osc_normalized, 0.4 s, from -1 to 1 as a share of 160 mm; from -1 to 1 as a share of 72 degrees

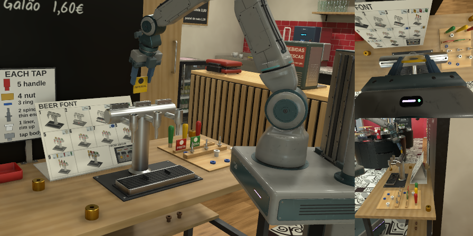R 455 -415 374, 14 -36 -92, -86 -51 7, 59. Base. Camera 531 971 581, -15 -96 -24, -99 14 6

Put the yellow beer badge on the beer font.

[0.388, 0.346, -0.041, 0.001, 0.002, 0.000, 0.11, 0.000, 0.000, 0.000]
